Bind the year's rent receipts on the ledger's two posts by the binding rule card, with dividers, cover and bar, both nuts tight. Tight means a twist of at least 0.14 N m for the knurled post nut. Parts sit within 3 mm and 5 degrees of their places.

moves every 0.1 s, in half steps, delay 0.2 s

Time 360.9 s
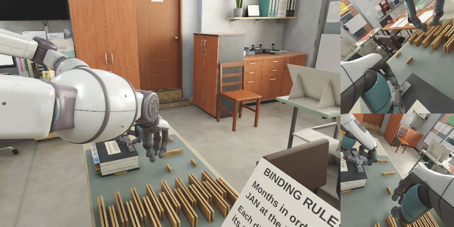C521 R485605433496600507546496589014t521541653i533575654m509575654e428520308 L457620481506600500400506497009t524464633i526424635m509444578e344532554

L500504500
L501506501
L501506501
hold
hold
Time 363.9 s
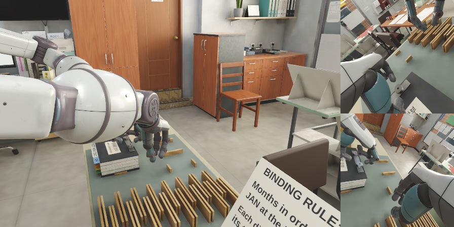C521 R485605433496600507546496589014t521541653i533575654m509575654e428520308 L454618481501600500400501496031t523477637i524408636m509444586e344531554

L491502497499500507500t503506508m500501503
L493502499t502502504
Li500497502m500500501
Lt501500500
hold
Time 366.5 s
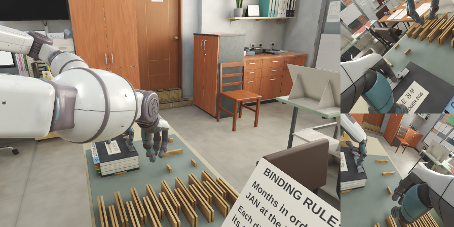C521 R485605433496600507545496589014t521541653i533575654m509575654e428519309 L446617485496600499400496496046t521488653i521399654m509446593e338526557

L504498463
L492498465i502501501
L479500472i501502501
L471500481i501504501
L467500497i500505500
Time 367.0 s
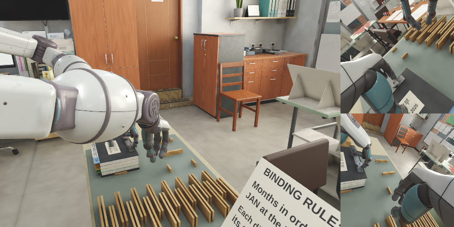C521 R485605433496600507546496589014t521541653i533575654m509575654e428519309 L449618478496600500400496496050t521488653i521391654m509446593e343531554

L468500508i500506500
L474502522i499506499
L484500532i498503499
L496500537e485476510
L508500535i498499500e493480507
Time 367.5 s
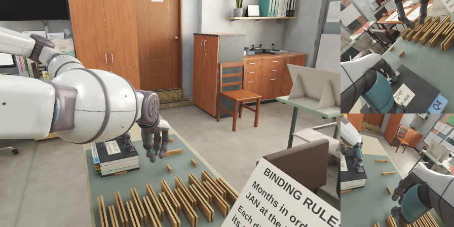C521 R485605433496600507546496589014t521541653i533575654m509575654e428519309 L442618477496600499400496497047t521488653i524397655m509446593e339529556

L521500525i499498500
L529500516
L533500503i500496500
L532500492
L528500479i501494501
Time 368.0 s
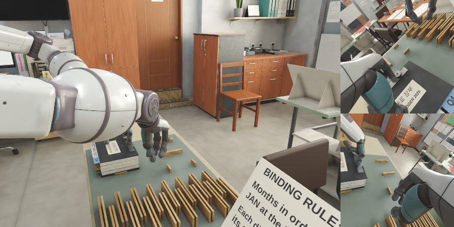C521 R485605433496600507545496589014t521541653i533575654m509575654e428519309 L444618484496600500400496496045t521488653i521400654m509446593e337525557

L519500468i501495500
L504500463
L492500465i502501500
L479500472i501502501
L471502481i501504501
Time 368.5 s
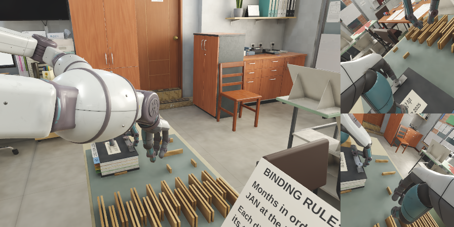C521 R485605433496600507546496589014t521541653i533575654m509575654e428519309 L450618479496600499400496496049t521488653i521392654m509446593e343530555

L467500497i500504500
L468500508i499507500
L474500522i499505500
L483500530i498504500
L497500538
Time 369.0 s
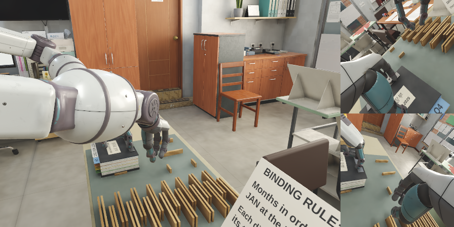C521 R485605433496600507546496589014t521541653i533575654m509575654e428520309 L443617476496600499400496497048t521488653i523394655m509446593e341529555

L508500535
L519502526i500498500
L529500516i500496500
L533500503
L534500490i500494499
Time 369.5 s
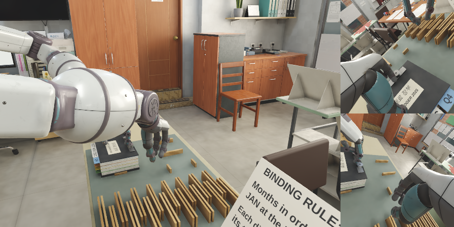C521 R485605434496600507545496589014t521541653i533575654m509575654e428519309 L442618483496600499400496496046t521488653i521399655m509446593e337526557

L528500479e529512489
L519500471i501495500
L504498463
L490500464
L479500472i501502500
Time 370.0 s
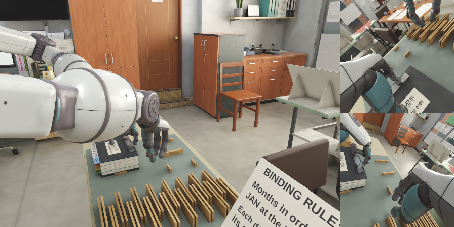C521 R485605433496600507546496589014t521541653i533575654m509575654e428519309 L450618482496600499400496496049t521488653i520393654m509446593e342528555

L471502484i501504500
L467500497i500505500
L468500508i500507500
L474500522i499508500
L481500532i498506500
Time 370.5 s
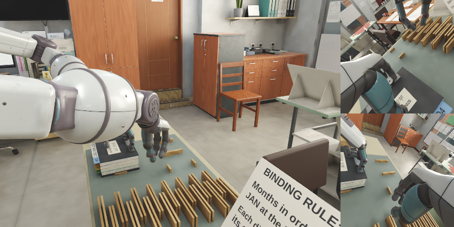C521 R485605433496600507546496589014t521541653i533575654m509575654e428519308 L445618475496600500400496497050t521488653i523391654m509446593e342530555

L496502537
L508502535i499499500
L521500525i500497500
L529498516
L533500503i500496500
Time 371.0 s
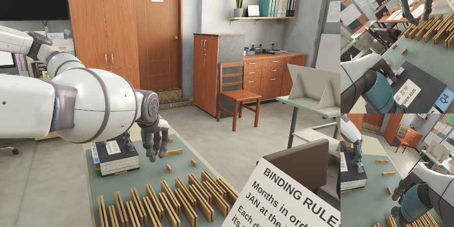C521 R485605434496600507545496589014t521541653i533575654m509575654e428519309 L441618482496600499400496496045t521488653i521400654m509446593e337526557

L534500490i500494500
L536500479i500493500
L536500473
L525500476
Li501501500
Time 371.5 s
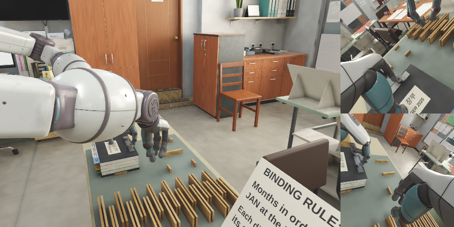C521 R485605433496600507545496589014t521541653i533575654m509575654e428519309 L449618483496600499400496496048t521488653i520395654m509446593e341528555

Li500502500
hold
hold
hold
L493500499
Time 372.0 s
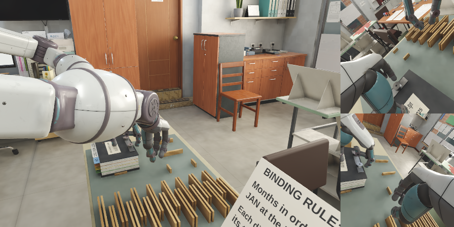C521 R485605433496600507546496589014t521541653i533575654m509575654e428519309 L452618480496600499400496496048t521488653i521395654m509446593e344531554

L486500498
L481500488
L482500478e503498500
L475500474i501503500
L471500481i501506500
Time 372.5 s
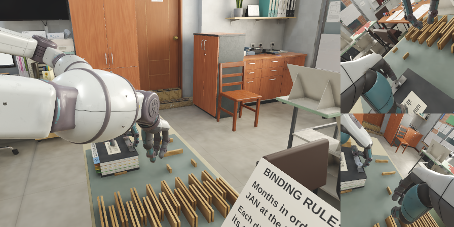C521 R485605433496600507546496589014t521541653i533575654m509575654e428519309 L450618480496600500400496496049t521488653i521393654m509446593e343530554

L464502494
L465500508i500509501
L471500522i499508501
L481500532
L496502537
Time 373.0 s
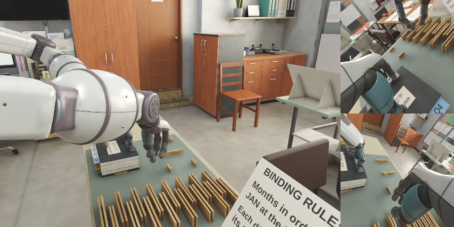C521 R485605433496600507546496589014t521541653i533575654m509575654e428520308 L443617476496600500400496497048t521488653i523395654m509446593e341529555

L508502532i499497499
L519502523
L527500515i500496500
L533498503
L532500492i501495500
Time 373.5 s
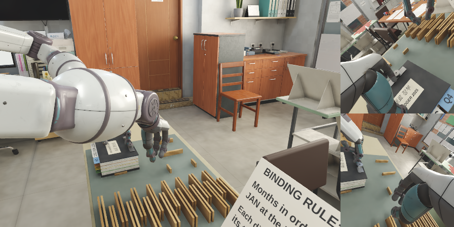C521 R485605433496600507546496589014t521541653i533575654m509575654e428519309 L442618484496600499400496496046t521488653i521399654m509446593e337525557

L528502479i501495500
L520500470
L506498462
L491498462
L478500471i501503500
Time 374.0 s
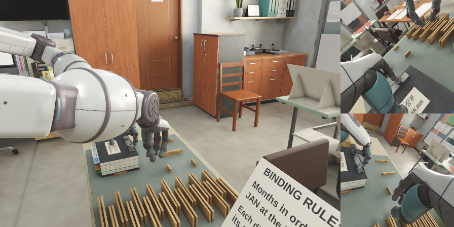C521 R485605434496600507545496589014t521541653i533575654m509575654e428519309 L449618482496600499400496496049t521488653i520393654m509446593e342529555

L470500483i501504500
L467500497i500505500
L468500508i500506500
L474500522i499507500e478474512
L481500532
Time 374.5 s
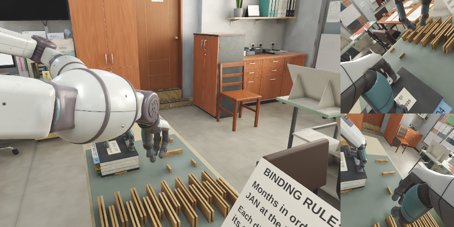C521 R485605433496600507546496589014t521541653i533575654m509575654e428519308 L445617475496600500400496497049t521488653i523392654m509446593e341530555

L496500537i498502500
L507504534i499499500
L521500525i499498500
L529498516i500497500
L533500503
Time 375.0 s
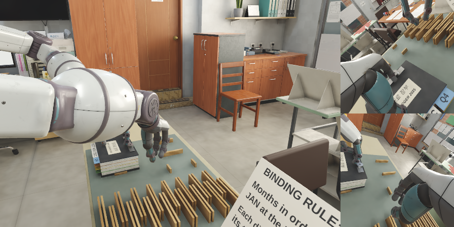C521 R485605433496600507545496589014t521541653i533575654m509575654e428519309 L441618482496600500400496496046t521488653i522399654m509446593e337525557

L531500490
L526500478i500495500
L517500470i501495500
L506500462
L493500463
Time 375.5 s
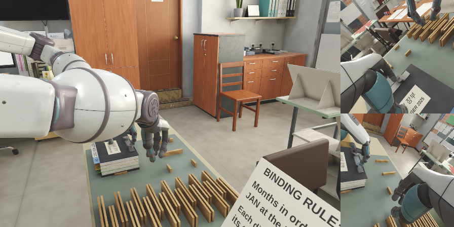C521 R485605434496600507545496589014t521541653i533575654m509575654e428519309 L448618483496600500400496496047t521488653i520396654m509446593e340528556

L478500471i501504500
L470500483
L467500497i500506500
L466502510i500506501
L464502521i499507501
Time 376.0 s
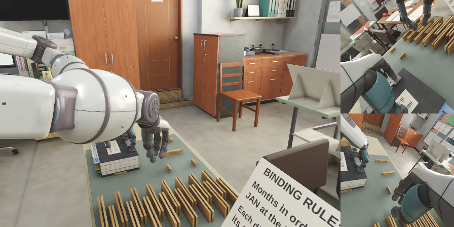C521 R485605433496600507546496589014t521541653i533575654m509575654e428519309 L446617476496600500400496496049t521488653i522391654m509446593e342531554

L467500532
L490500546
L518500552i500498499
L545500536e515494498
L557500512
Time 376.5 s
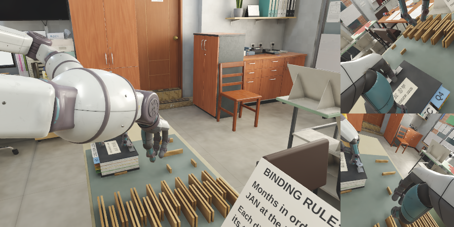C521 R485605433496600507545496589014t521541653i533575654m509575654e428519309 L439618481496600500400496496046t521488653i521399655m509446593e335526557

L554502480i500499500
L541500459
L521498465
hold
hold
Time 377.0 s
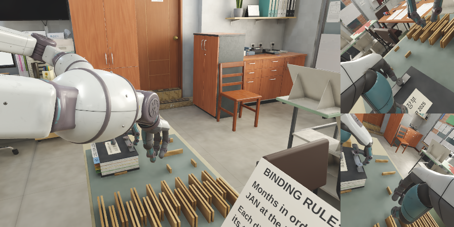C521 R485605433496600507546496589014t521541653i533575654m509575654e428519309 L451618482496600499400496496047t521488653i522396654m509446593e343529555

hold
hold
hold
L503500500500492497500t500498497i500503494
L506498500501484496500t501495492i501505492
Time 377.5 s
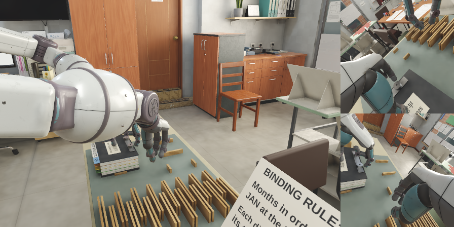C521 R485605433496600507546496589014t521541653i533575654m509575654e428519309 L452617480496600499400496496047t521488653i522396654m509446593e344530554

L508498500501478496500i501504492
L513500501501474493500i501504492
L513502501501470493500t501497493i501504492
L511504500503470494500t501494490i501504492
L510506501504470496500t501495490i501504493
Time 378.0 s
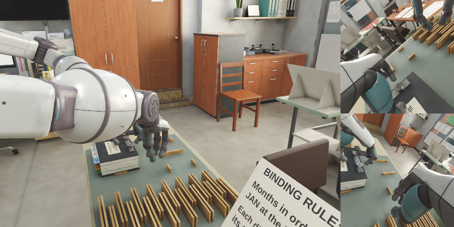C521 R485605433496600507546496589014t521541653i533575654m509575654e428519309 L454617481499600499402499482039t522483645i523402645m509446593e345533553

L509508503504470496500t501495493i501504496
L507512504504470496500t501496496i501504498e521524484
L504516504503470497500i500504500e522524482
L503520503503470497500t500498499i501505500
L501520501501470499500t500498500i501505500
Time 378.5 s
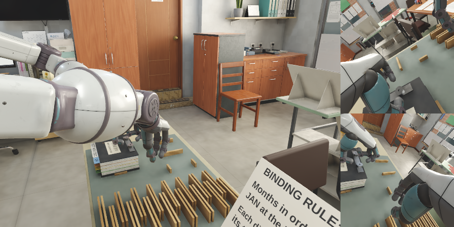C521 R485605433496600507546496589014t521541653i533575654m509575654e428519309 L456619481504600501410504456028t524475634i525409635m509446593e349539549

L500516500503470500500t500496500i501505500
L499510499503472500500t500495500i500505500
L499508499503474500500i500505500
L500504500501478501500t500497500i501505500
Lt500497500i501505500
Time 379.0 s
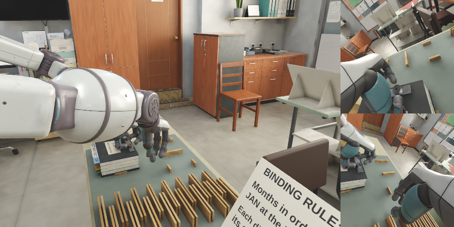C521 R485605433496600507546496589014t521541653i533575654m509575654e428519309 L457623482505600503425506434019t524471633i526417635m509446593e354547544

L500500500500496500500t500497500i501505500
Lt500496500i500505500
Lt500502500i500505500
Lt500498499i500503498
Lt501491496i502508495m500500497
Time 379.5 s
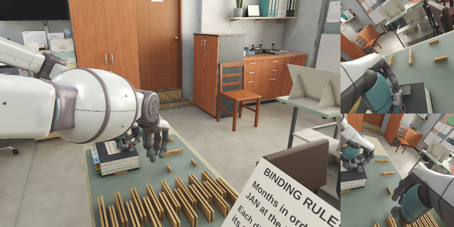C521 R485605433496600507546496589014t521541653i533575654m509575654e428519309 L456623482504600504432506427011t524466633i527424635m509446593e356549542

Lt501483494i503513492m500501496
Lt501484494i503514493
L501498499500506500500t502483494i503516493m500500496
L503498500500534500500m500500496e482470522
L504500501500566500500i502516492m500500496
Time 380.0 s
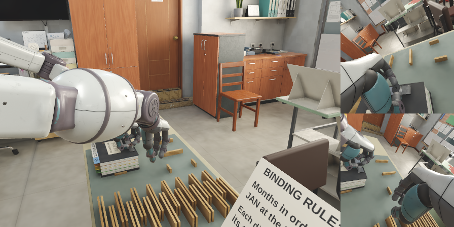C521 R485605433496600507546496589014t521541653i533575654m509575654e428519309 L456624482504600504432506427008t524464632i527425634m509446589e356549542

L504500501500584500500m500500496
L503500500499588499500
L503500500497588500500m500500496e462436538
L501500499497586500500
L501500499496576499500t504484493m500499497
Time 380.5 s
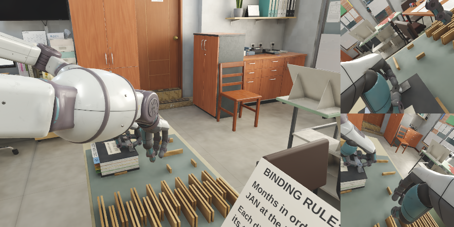C521 R485605433496600507546496589014t521541653i533575654m509575654e428519309 L457624482505600503404506472007t523464633i527426635m509446583e348539550

L500500497496566499500
L500500497497558500500
L500500497497552500500
L500498497497546500500e521468501
L500498497497542500500
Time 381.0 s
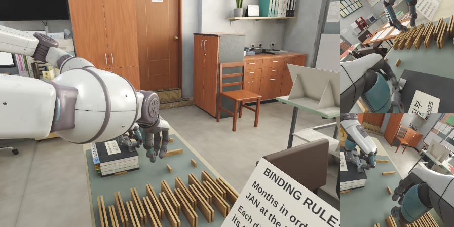C521 R485605433496600507546496589014t521541653i533575654m509575654e428519309 L458624481505600499407505536008t523463633i527426635m509445580e345527555

L499498499499542501500
L499500499499544501500
L500498497500544500500
L500498497500546500500
L500498497500550500500e512542484
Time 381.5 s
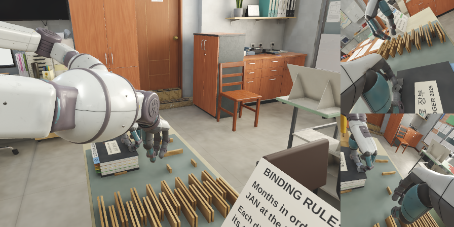C521 R485605433496600507546496589014t521541653i533575654m509575654e428519309 L458624481504600496428506569008t523463633i527426635m509445580e350523554

L498498496499564501500e520560475
L498498496499578501500
L498498496500586500500
L498498496500588500500
L498498496501588501500
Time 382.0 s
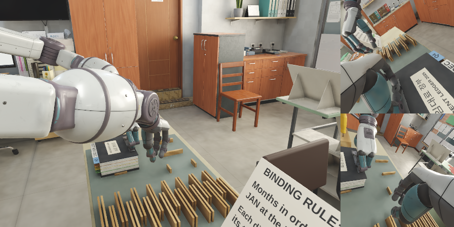C521 R485605433496600507546496589014t521541653i533575654m509575654e428520309 L458624480501600494472506596008t523463633i527425635m509445580e356533549

L497498497501588501500e584512444
L497498497501588501500
L496498499503580503500
L497498500503548503500
L499498501503518503500
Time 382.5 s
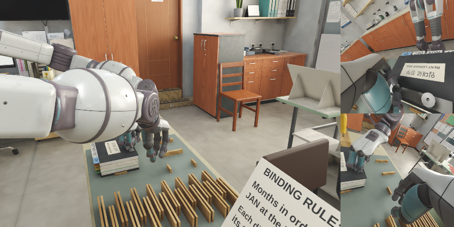C521 R485605433496600507546496589014t521541653i533575654m509575654e428519309 L457624479498600494548506588008t524463633i527426635m509445580e375538536

hold
hold
L499500501500500500500
hold
hold
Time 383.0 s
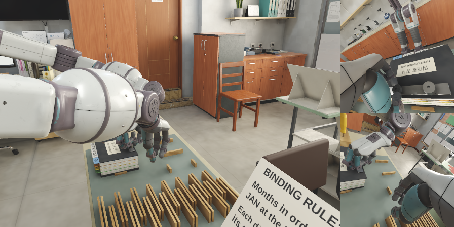C521 R485605433496600507546496589014t521541653i533575654m509575654e428519309 L457624479496600495565507575008t524464633i527426635m509445580e381539531

hold
L499498501501498499500t503487494i502513493m500499499
L499498501503498500500t501495498i501505498m500500499
Lt500501500i501500500m500501500
L499498501500494500500i500499500m500501501
L500498503501464499500t500501500
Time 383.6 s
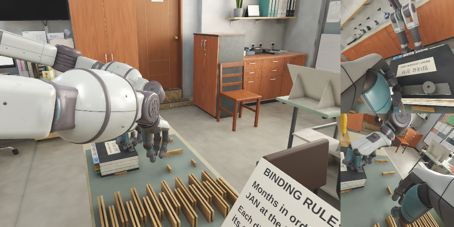C521 R485605433496600507546496589014t521541653i533575654m509575654e428519309 L457624479496600495565506576008t524464633i527425635m509444579e380539532

L501500501501434499500t500501499i499500499
L500500503500416500500t501503499i500498499e428490554
L500500503499412499500t500507500i499492499m500500503
L502500504499412499500t501508501i499491500m500500507
L502500504500412497500t500503500m500501509
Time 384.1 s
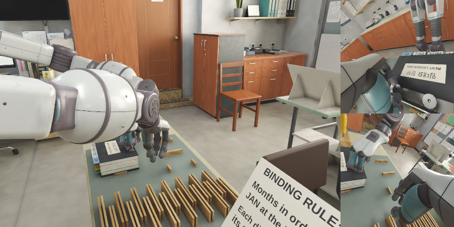C521 R485605433496600507545496589014t521541653i533575654m509575654e428519309 L457623479497600495533505594012t524466633i526424635m509445580e372539538

L502500504500412497500t500498500m500500508e423468548
L500498506498416496500t500496500m500500506
L499500504498426496500t500497500
L497500503498438496500m500500502
L499500501500446497500m500500501
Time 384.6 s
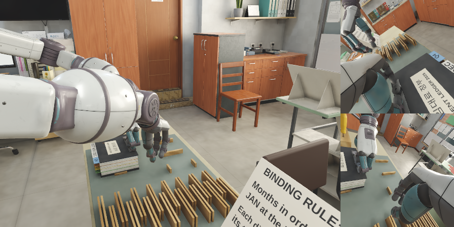C521 R485605433496600507546496589014t521541653i533575654m509575654e428519309 L458623480501600496458504591020t524470633i525415635m509446590e354532550

L499500501499450499500
L499500501499450499500e473504508
L497500500500450497500e466526504
L496500502501450499500
L499500501501446499500
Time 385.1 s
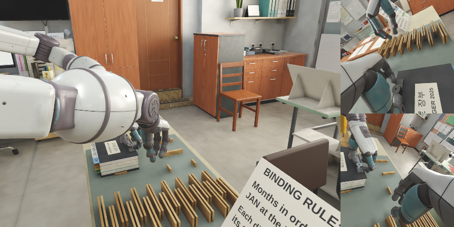C521 R485605433496600507546496589014t521541653i533575654m509575654e428519309 L458624480503600496420505560018t524469633i525415635m509446592e346528554

L500498503501442499500
L499502501503438497500
L499500501503428497500
L500500500503418497500
L500498500504414498500
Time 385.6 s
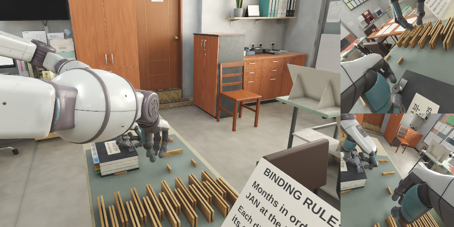C521 R485605433496600507546496589014t521541653i533575654m509575654e428520309 L457624481504600498401505515018t524469633i525415635m509446592e341536553

L499500499503412500500
L497500497504412501500
L496502499504420501500e549572439
L497500497504450501500
hold
